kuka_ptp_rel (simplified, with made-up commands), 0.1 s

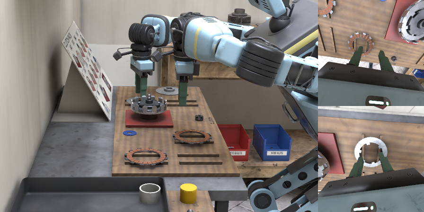R joints 134 23 -93 79 -83 92 -141, 602 -119 837, 0 -1 -100, 28 -96 0, 45. L joints 147 43 -94 109 107 -94 63, 490 188 907, 1 -1 -100, -5 -100 1, 46. Torso joints 254. Base. Camera 666 1685 1374, -7 -95 -31, -100 6 3

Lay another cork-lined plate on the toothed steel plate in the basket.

R: PTP_REL {A1 -0.02, A2 0.01, A3 0.00, A4 -0.05, A5 0.00, A6 -0.01, A7 -0.06}
L: PTP_REL {A1 -1.45, A2 2.35, A3 -0.62, A4 2.64, A5 -1.74, A6 1.13, A7 0.08}
